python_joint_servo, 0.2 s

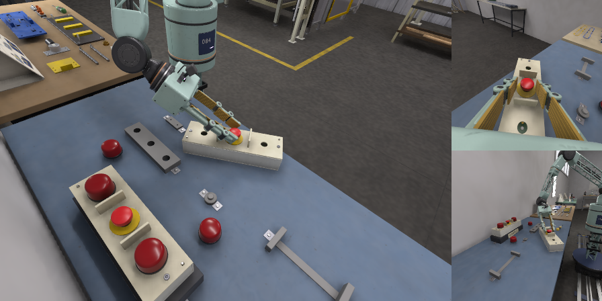R joints 52 58 98 78 57 29, 758 -480 96, 68 45 -57, 55 -83 0, 54. Torso joints 226. Base. Camera 1085 -895 569, -43 53 -74, 72 69 8
arm.servo_j([0.905, 1.008, 1.717, 1.361, 0.987, 0.509])
arm.gripper.move(0.054)
torso.move(0.226)
base.move(0.000, 0.000, 0.000)

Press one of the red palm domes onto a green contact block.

arm.servo_j([0.905, 1.003, 1.718, 1.359, 0.987, 0.512])
